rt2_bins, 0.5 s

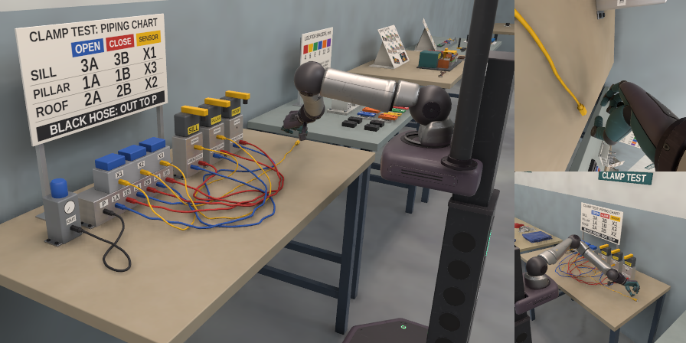R 622 -326 45, 6 -74 -67, 100 9 -1, 12, tips 17 28 106, 17 67 108, 6 44 74, -10 40 66, -21 39 59. Base. Camera -214 1517 671, 45 -82 -37, -87 -49 2

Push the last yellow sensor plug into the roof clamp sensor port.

0 128 127 126 128 128 128 223 128 128 128 128 128 128 128 128 128 128 128 128 128 128 128 128 128 128
